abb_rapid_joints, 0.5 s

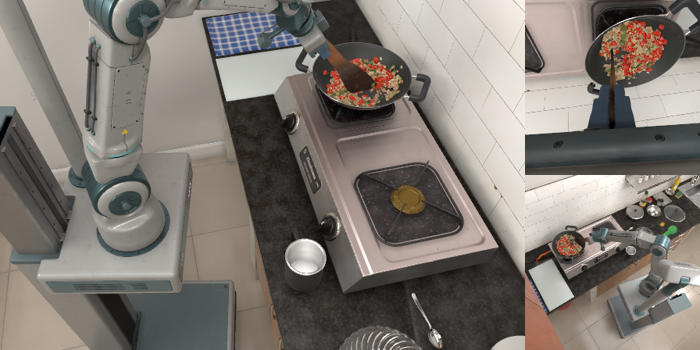R joints -27 11 14 107 -17 30 35, 504 342 378, 49 28 -83, -34 93 12, 4. Torso joints 594. Base. Camera 353 -588 1100, 0 61 -79, 100 -1 -1
MoveAbsJ [-27.5,11.1,13.8,106.8,-16.8,29.5,34.8], vmax, fine, tool0;
g_MoveTo 4.3;
Set_torso [594.3];
Set_base [0.0,0.0,0.0];

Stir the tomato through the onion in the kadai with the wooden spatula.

MoveAbsJ [-39.5,9.2,5.1,111.9,-34.3,30.2,72.9], vmax, fine, tool0;
g_MoveTo 0.0;
Set_base [-0.1,0.0,0.0];
